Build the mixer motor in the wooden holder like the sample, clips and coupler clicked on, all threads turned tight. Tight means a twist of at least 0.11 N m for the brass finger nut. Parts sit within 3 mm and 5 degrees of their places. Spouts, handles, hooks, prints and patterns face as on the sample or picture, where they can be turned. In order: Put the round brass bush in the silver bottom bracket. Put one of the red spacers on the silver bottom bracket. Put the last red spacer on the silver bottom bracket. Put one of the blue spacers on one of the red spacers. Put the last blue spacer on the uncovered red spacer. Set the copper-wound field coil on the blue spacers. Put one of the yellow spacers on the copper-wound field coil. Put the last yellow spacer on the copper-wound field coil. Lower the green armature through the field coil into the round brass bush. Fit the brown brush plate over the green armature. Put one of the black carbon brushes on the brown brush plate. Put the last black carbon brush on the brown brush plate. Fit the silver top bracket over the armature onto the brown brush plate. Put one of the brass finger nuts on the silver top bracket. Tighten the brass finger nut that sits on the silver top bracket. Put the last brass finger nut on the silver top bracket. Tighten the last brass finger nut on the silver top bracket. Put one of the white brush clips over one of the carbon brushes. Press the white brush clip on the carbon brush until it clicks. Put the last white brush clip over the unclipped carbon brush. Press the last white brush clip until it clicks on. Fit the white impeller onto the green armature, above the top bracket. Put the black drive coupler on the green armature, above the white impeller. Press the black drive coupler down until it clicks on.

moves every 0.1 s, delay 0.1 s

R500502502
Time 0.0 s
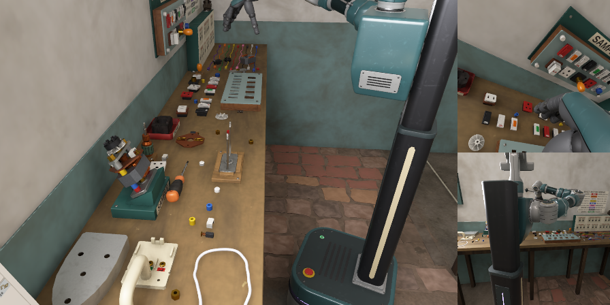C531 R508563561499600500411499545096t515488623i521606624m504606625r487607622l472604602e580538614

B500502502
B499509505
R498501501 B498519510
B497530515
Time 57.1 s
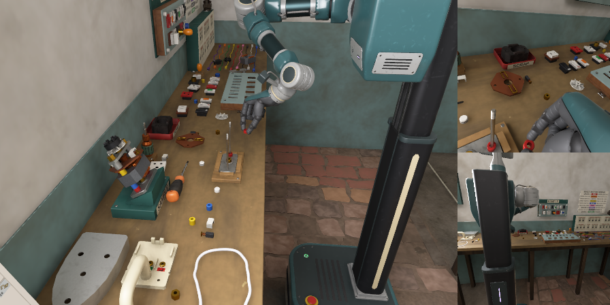C531 R512620485468592479444500583003t515534624i516560625m507544567r490542560l479541554e515544542

R480473462500492500500t500503499i500497499m499500500
R473475464500492500500r500500501l500500501
R472480468500493500500t500504499m500499501
R475487473500495500500
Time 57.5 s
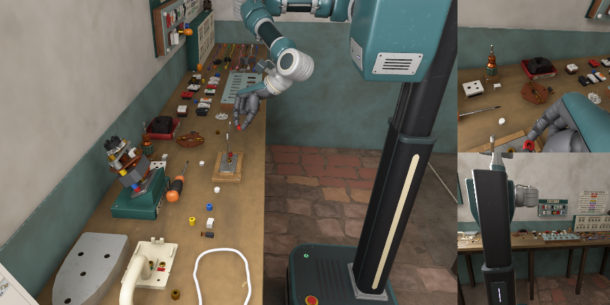C531 R504608469471593475435500576003t515534624i516559625m506544566r490542559l478541553e513536533

R485498483499497500500
R494506493
R500507499
R501503500
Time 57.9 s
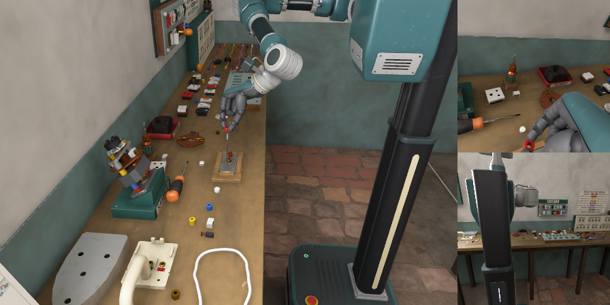C531 R497606461473593474431501573003t515534624i516560625m507544567r490542560l478541554e513534529

hold
hold
hold
R501500499499500499500
hold
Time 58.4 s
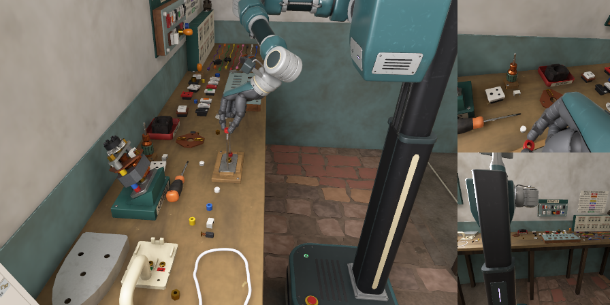C531 R497607461473592473431501573003t515534624i516560625m507544567r490542560l478541554e513535529

R501499500499500498500
R501499500498500498500
R500500500498500498500
R500500500498500498500
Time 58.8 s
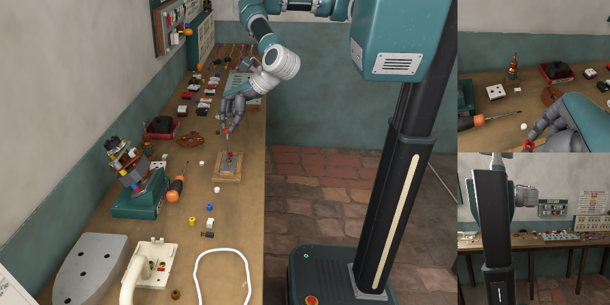C531 R497607461475592471431505572003t515534624i516560625m507544567r490542560l478541554e513535531

hold
R501500499499500498500
R501500499498500498500
R501501500
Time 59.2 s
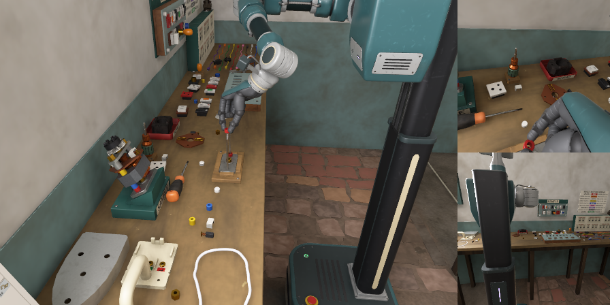C531 R497607461478592469432508572003t515534624i516560625m507544567r490542560l478541554e513535533

R501503500499499499500
R501505499
R501506499
R501506499
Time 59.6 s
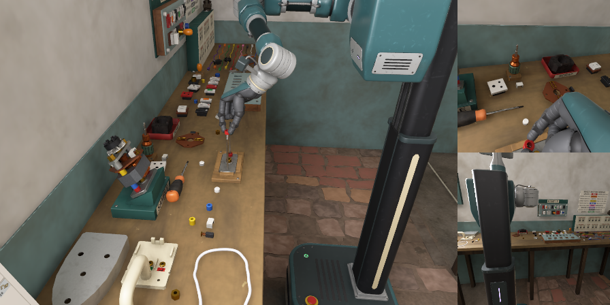C531 R497609461480592467431510572003t515534624i516560625m507544567r490542560l478541554e514536534

R501504499
hold
hold
R501507499
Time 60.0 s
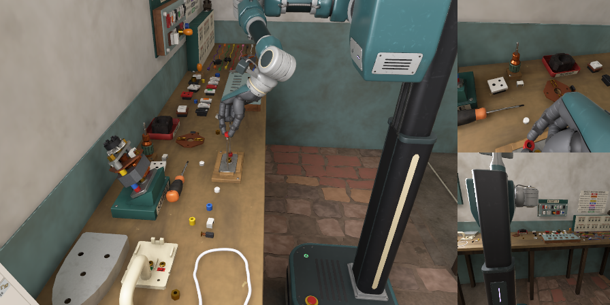C531 R497610461480592467431510572003t515534624i516560625m507544567r490542560l478541554e514537534

R501515499500499500500
R501523499
R501528500500499500500
R501530499500499500500
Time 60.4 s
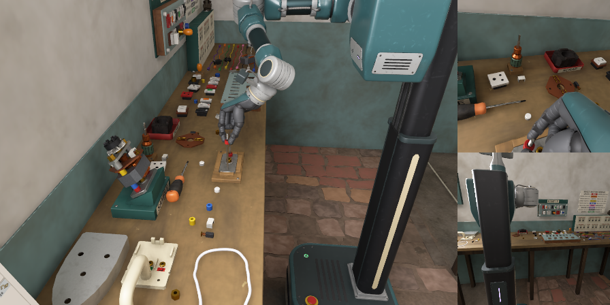C531 R497618461480592467430510571003t515534624i516560625m507544567r490542560l478541554e513540533

R500529499
R501527500500499500500
R501524500
R501520499500499501500
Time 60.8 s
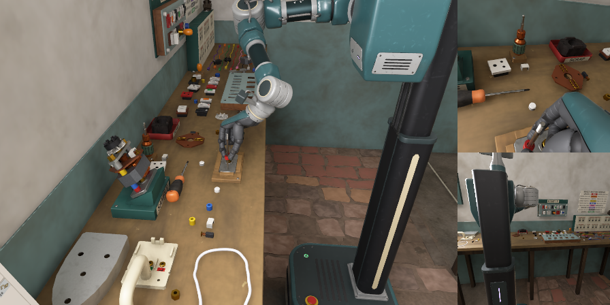C531 R496630461481592467429511570003t515534624i516560625m507544567r490542560l478541554e514548532

R501517499
R501513500
R501509500
hold
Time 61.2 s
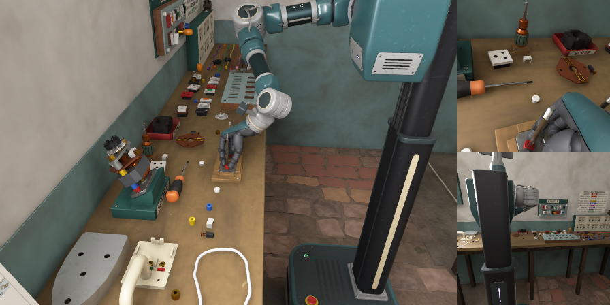C531 R496637461480592466429510569003t515534624i516560625m507544567r490542560l478541554e514553530

R501501499
Rt501504499i500498500m500500501
hold
Rt501503499
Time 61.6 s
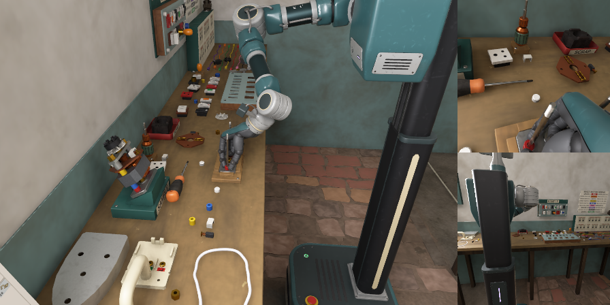C531 R497637461480592467429510569003t515534624i516560625m507544567r490542560l478541554e515554530

R500500499500500499500t500501500i500499500
R501500499500501499500t500499500i500501500m500500499
Rt500499500
Rt500498500i500502500
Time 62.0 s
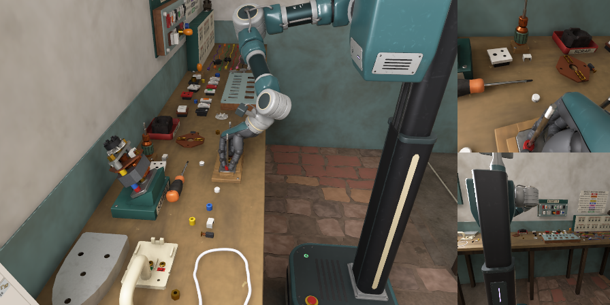C531 R497637461481592467429511570004t515533624i516560625m507544567r490542560l478541554e515553530

Rt500497500i500503500
Rt500497500i500505500
Ri499505500
hold
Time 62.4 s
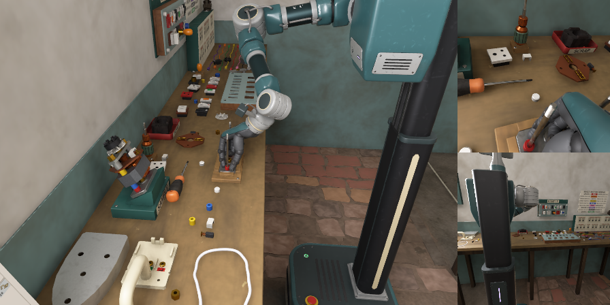C531 R497637461481592467429511570009t515530624i516563625m507544567r490542560l478541554e515554530

Ri499504500
R503494502
R505485504
R506471505t500499500i500499500m500500502r500500502l500500501
R505460503t500498500m500501503l501499503
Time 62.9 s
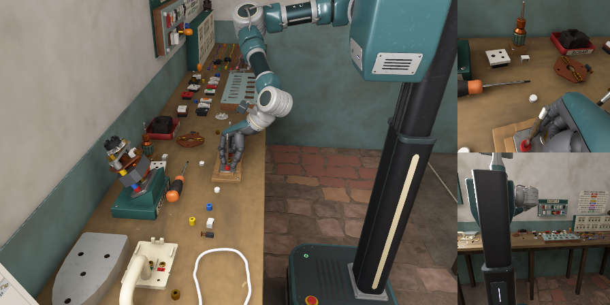C531 R498635462481592467429511570011t515529624i515567625m507544567r490542560l478541554e514552531

R494460495501497501500i500499500m500501504r500500503l501498503
R481468484501493501500t500497500i500501500m499501503l501499503
R470485474501489501500r500500502l500500502
R465501468502487502500m500500502r500500502
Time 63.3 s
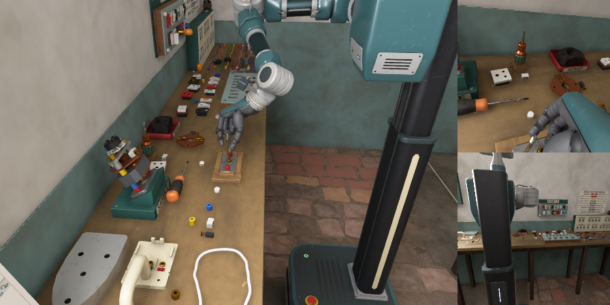C531 R495619460481592466426509567013t515527624i515566625m507544571r490542563l479539558e514541533

R469511463502486503500m500500502l500500501
R479514459501484504500r500499501e500521477
R495515457501483504500m500500501r500499501e503537483
R509516456501484504500m500499501e507547484
